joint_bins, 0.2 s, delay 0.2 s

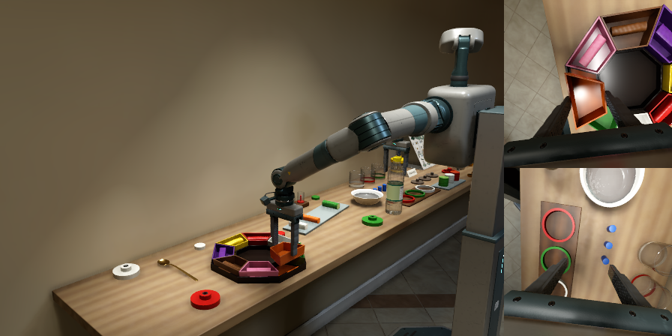R joints 62 64 -78 124 -107 86 -31, 464 -338 123, 0 0 -100, 100 0 0, 95. L joints 65 99 -97 96 90 -58 -93, 319 717 84, -1 0 -100, 100 0 -1, 76. Torso joints 858. Base. Camera -639 1829 764, 68 -68 -26, -71 -71 -1

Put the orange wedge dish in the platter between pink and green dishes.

128 128 128 128 128 128 128 189 124 123 122 121 131 138 126 144 128 128 128 128
